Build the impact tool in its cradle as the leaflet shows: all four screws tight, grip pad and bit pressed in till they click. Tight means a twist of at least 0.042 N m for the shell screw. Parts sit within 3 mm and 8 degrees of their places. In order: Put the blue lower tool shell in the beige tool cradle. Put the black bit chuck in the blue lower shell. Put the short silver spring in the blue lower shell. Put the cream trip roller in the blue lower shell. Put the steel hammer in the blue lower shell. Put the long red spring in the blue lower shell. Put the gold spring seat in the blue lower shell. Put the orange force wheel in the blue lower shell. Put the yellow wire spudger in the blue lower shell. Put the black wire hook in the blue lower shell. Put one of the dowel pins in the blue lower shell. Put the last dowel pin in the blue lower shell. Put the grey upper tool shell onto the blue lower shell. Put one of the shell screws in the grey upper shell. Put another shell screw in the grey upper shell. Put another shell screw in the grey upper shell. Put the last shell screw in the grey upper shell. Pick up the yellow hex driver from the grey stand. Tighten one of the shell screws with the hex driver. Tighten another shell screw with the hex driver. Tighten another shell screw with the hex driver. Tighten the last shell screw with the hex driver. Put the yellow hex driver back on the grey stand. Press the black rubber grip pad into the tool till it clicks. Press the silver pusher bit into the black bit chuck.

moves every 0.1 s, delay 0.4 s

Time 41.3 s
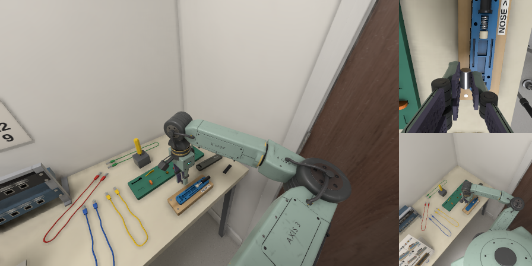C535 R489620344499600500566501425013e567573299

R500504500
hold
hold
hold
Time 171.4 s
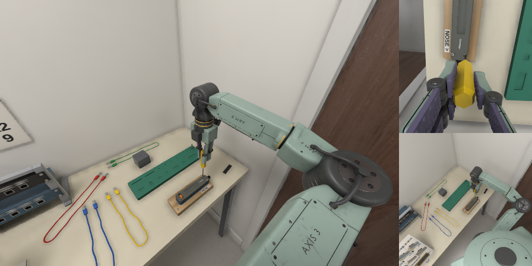C535 R506602357500600500415500553020e568559293

R500501500500443500500
R500500500500443500500e501502500
R500500500500442500500e500499499
R500500500500443500500
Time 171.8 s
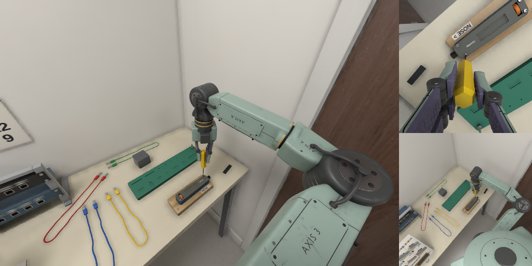C535 R506602357500600500404500473020e568559294

R500500500500444500500e501500499
R500500500500443500500e500498499
R501500499500443500500e500498499
R500500500500443500500e500498499
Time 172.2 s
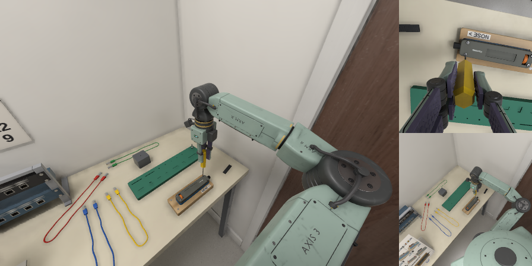C535 R506603357500600500446500416020e568559293

R500500500500443500500
R500500500500443500500e500500500
R500500500500444500500e499498500
R500500500500443499500e499499501
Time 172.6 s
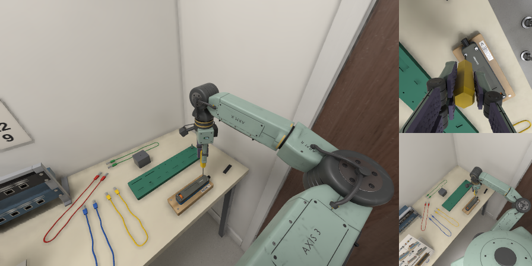C535 R506602357500600500525500403020e568559293

R500500500500443500500e499497500
R500500500500444500500
R500500500500447500500
R500501500500467500500
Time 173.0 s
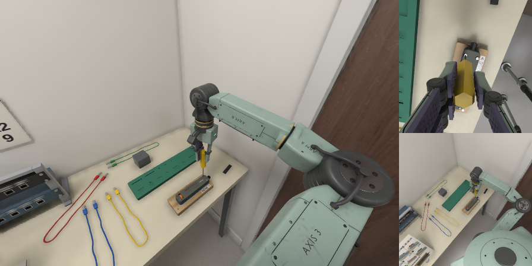C535 R506603357500600500593500463020e568560293

R500500501500487500500
hold
hold
R500501500500503500500
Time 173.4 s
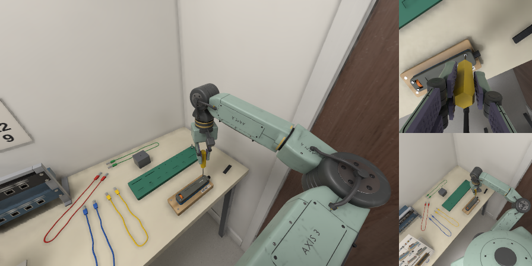C535 R506603357500600500595500532020e568562294

R500503500500506500500
R500504500500511500500
R500504500500519500500e500493497
R500503500500533500500e499487495
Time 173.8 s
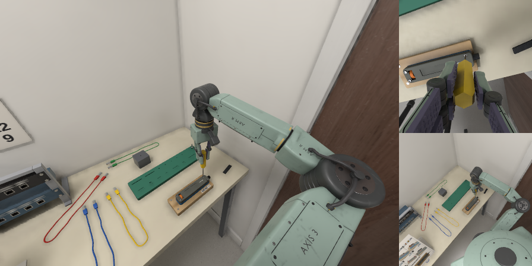C535 R506603357500600500591500542020e568563294

R500501500500545500500
R500501500500552500500
R500501500500553500500
R500501499500553500500
